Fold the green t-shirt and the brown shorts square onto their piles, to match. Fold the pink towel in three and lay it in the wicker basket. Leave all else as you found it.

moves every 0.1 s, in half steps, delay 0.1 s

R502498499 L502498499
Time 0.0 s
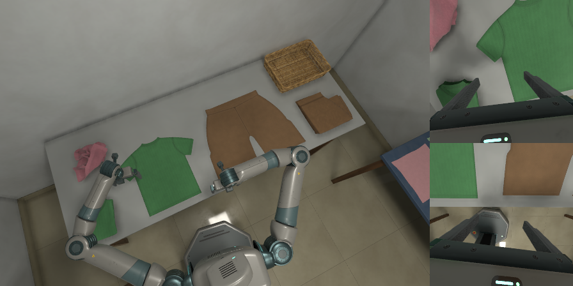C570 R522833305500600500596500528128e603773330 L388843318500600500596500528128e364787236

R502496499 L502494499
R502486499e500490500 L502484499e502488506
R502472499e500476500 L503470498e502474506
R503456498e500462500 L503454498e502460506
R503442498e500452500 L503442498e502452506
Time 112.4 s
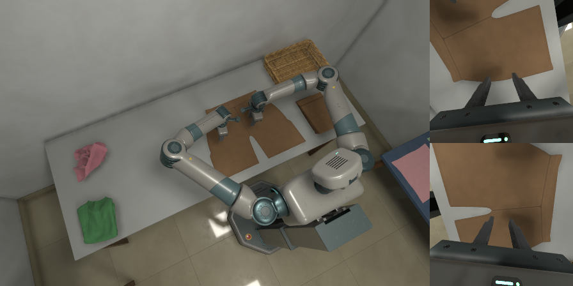C570 R569843410500600500481500598044e649755426 L520841387500600500519500402062e466744327

B502474498
B502479498
B502485499
B501491499
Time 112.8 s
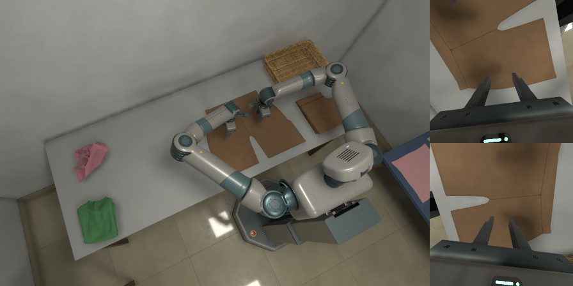C570 R578843415500600500482500598044e658755431 L529841393500600500518500402062e475744333

B500496500
hold
hold
hold
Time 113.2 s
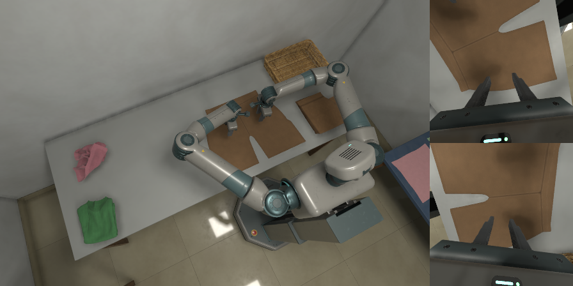C570 R578843415501600501482500598044e659755431 L529841393500600500518500402062e475744333

hold
hold
R521488502500512500500 L504494495500484500500
R537478503500524500500 L503490490500470500500
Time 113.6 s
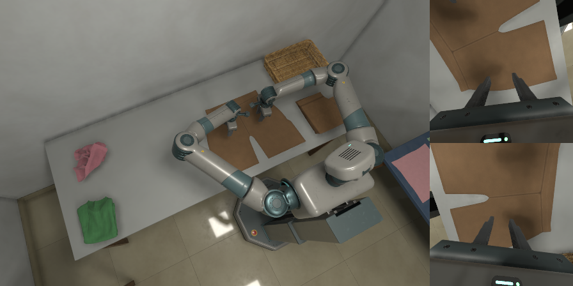C570 R579843416501600500483500599044e659755431 L529841393500600500520500402062e475744333

R550470508500534500500 L505486486500458500500
R554470505500538500500 L505486486500454500497
R555470507500538500500 L505486486500452500500
R553470508500538500503 L502488486500452500500
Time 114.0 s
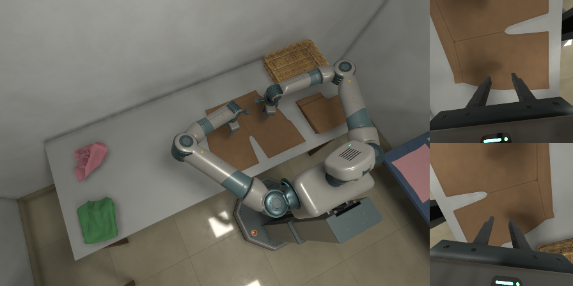C570 R587838417501600501504499600044e668752432 L530839391500600500545500411059e475744332

R553470508500536500500 L504488485500454500500e500490497
R556470509500536500500 L505488486500454500500
R555468507500538500500 L505486486500454500500
R555468507500538500500e552478496 L505486486498452501497
